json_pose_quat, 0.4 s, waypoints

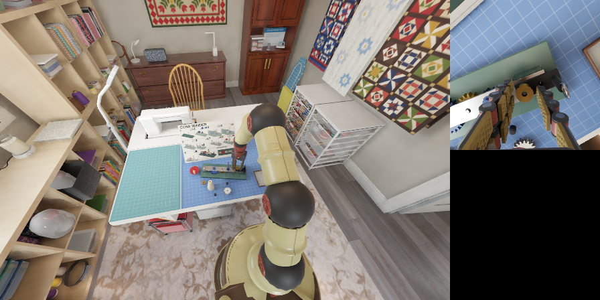R 597 -82 82, 0 0 -100, -64 -77 0, 35. Camera 53 169 988, 61 -18 -77, -28 -96 0
{"arm": {"position": [0.597, -0.082, 0.082], "rotation": [0.001, 0.941, -0.339, 0.000], "gripper": 0.035}}

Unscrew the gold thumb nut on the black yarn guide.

{"arm": {"position": [0.596, -0.081, 0.081], "rotation": [0.002, 0.663, -0.749, -0.001]}}
